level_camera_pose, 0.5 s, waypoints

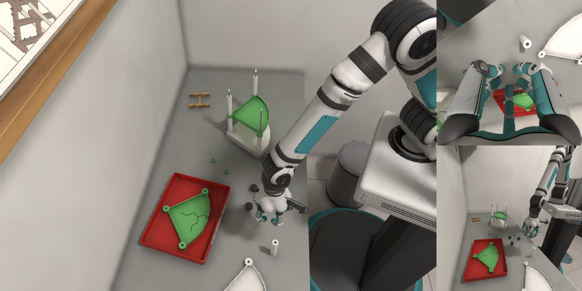R 117 935 495, 0 100 1, -100 0 -2, 33, tips 0 -24 147, 23 -7 146, 14 20 146, -14 20 146, -23 -8 147. Base. Camera 1110, -4 77 64, 100 5 0
R529734374500600501400500498033t500500500i500500500m500500500r500500500l500500500 B500500500

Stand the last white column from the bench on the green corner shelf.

R533740358500600500400500498033i500499500l500500499
